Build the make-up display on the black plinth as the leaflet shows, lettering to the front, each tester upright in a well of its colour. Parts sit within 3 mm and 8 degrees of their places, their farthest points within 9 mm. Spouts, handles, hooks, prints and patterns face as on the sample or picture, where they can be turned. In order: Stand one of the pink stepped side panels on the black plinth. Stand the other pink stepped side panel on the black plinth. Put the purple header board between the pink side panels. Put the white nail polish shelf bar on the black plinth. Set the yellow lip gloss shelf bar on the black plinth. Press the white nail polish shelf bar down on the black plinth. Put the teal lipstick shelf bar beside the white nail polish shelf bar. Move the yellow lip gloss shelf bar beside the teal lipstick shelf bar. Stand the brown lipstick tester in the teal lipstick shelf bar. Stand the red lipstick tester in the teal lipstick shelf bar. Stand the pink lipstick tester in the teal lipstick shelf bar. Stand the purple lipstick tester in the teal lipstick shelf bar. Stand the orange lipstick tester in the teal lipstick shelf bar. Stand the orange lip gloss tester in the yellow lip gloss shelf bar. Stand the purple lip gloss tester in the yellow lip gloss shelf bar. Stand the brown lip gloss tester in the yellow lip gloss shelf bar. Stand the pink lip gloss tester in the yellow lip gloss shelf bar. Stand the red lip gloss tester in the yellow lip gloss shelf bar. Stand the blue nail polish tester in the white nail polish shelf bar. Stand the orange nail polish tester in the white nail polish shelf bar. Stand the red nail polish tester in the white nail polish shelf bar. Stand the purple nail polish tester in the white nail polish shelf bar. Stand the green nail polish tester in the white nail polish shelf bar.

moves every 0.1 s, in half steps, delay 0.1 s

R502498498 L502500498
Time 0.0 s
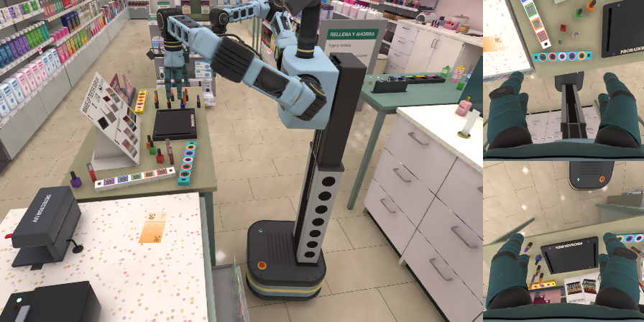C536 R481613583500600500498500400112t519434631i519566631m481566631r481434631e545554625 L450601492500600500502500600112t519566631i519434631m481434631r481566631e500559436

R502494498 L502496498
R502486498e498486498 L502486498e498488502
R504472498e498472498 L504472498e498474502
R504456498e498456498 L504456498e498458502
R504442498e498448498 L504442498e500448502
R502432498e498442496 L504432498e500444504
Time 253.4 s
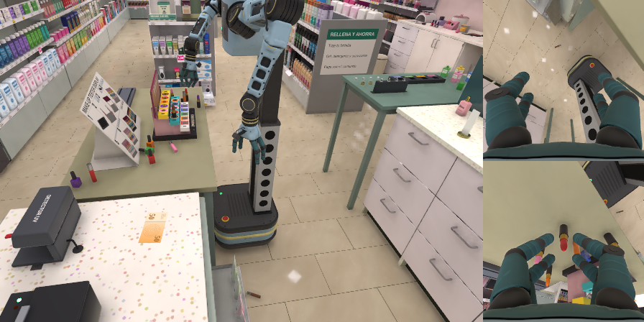C536 R428659655485597479582500442026t518479631i519521631m481522631r481478631e465561722 L515662481500600500424500565099t518558631i519442631m481443631r481558631e535533481

R500534500
R500548500
R502552500
R502548500
R502538502
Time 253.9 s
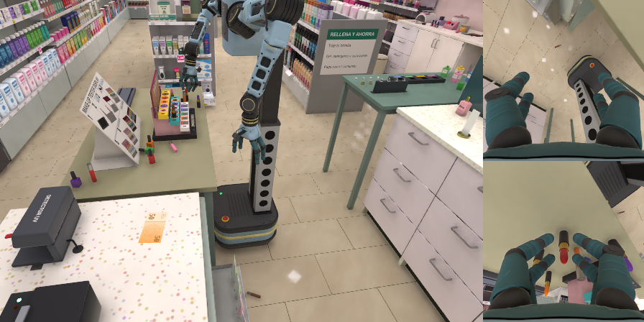C536 R428667655485597479582500442026t518479631i519521631m481522631r481478631e461563720 L515662481500600500424500565099t518558631i519442631m481443631r481558631e535533481

R502524502
R502514502t500505500i500496500m500496500r500505500
hold
Ri500496500m500496500
Rt500505500i500496500m500496500r500505500
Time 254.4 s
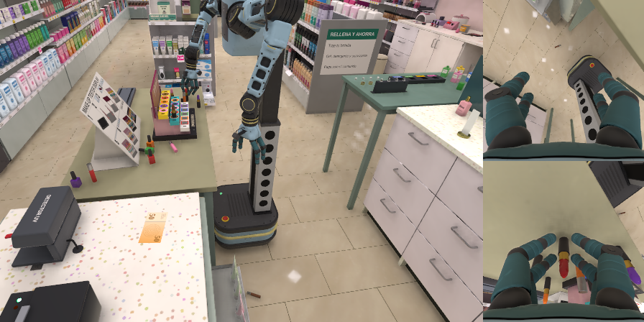C536 R428671655485597479582500442019t518483631i519518631m481519631r481482631e458566718 L515662481500600500424500565099t518558631i519442631m481443631r481558631e535533481

R500500500t500505500i500496500m500496500r500505500
Rt500505500i500496500m500496500
Rt500505500i500496500m500496500r500505500
Rt500505500i500496500m500501500r500499500
Rt500505500i500496500m500501500r500499500
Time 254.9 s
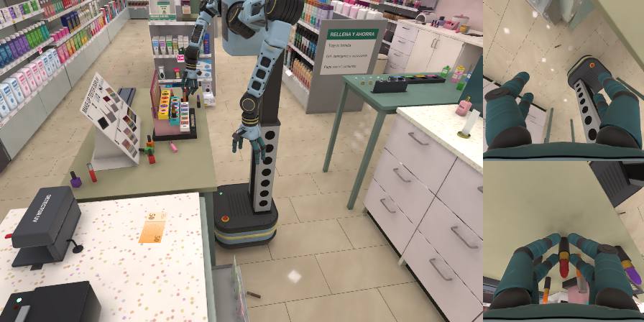C536 R428671655485597479582500442006t518490631i519513631m481516631r481486632e458566718 L515662481500600500424500565099t518558631i519442631m481443631r481558631e535533481

Rt500505500i500496500
Rt500504500i500496501
Ri500496501
Ri500495500
R500502500t500502499i500497499m500496499r500504499
Rt500504498i500494497m500493498r500507498
hold
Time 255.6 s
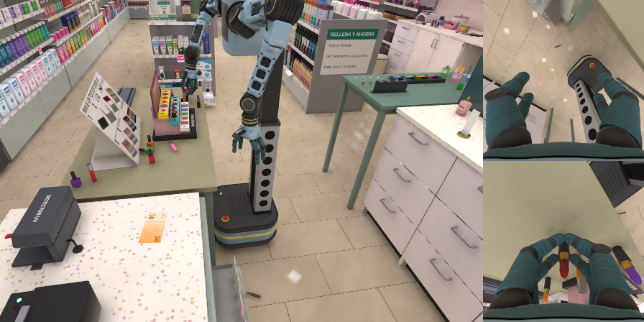C536 R428672655485597479582500442000t518495631i519508632m481516631r481485631e458566718 L515662481500600500424500565099t518558631i519442631m481443631r481558631e535533481

hold
R498482500
R494462498500502500500
R482430493500504500500
R471408481500508500500i500496497
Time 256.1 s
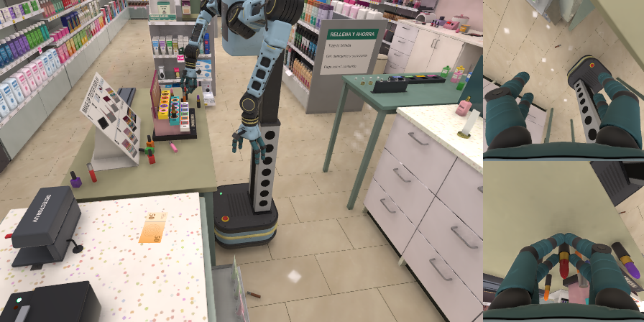C536 R427667655485597479581500442000t518495631i519508631m481516631r481486631e460564719 L515662481500600500424500565099t518558631i519442631m481443631r481558631e535533481

R467394459500512500500
R472394435500514498500i500496498
R483408409500516498500
R494426386500516500500
R508446372500516500500t500502499
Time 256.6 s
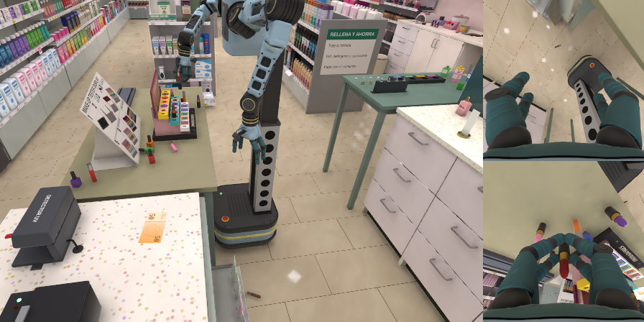C536 R422649644484597481576500435000t518496631i519509631m481516631r481486631e458561719 L515662481500600500424500565099t518558631i519442631m481443631r481558631e535533481

R517462363500516500500
R525474361500514500500
R527480359500514500500
R529482359498516500500
R529482359498516500500
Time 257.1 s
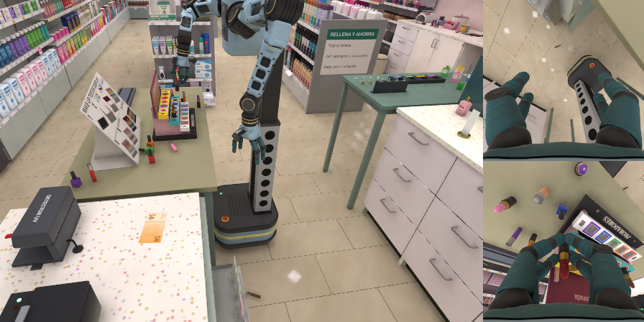C536 R425642615482597484568500427000t518496631i519508631m481516631r481486631e436566701 L515662481500600500424500565099t518558631i519442631m481443631r481558631e535533481

R529484359498516500500i500496498
R529484359498514500500e451524350
R527488359498514500500
R525492361498514500500
R519504367496514500500
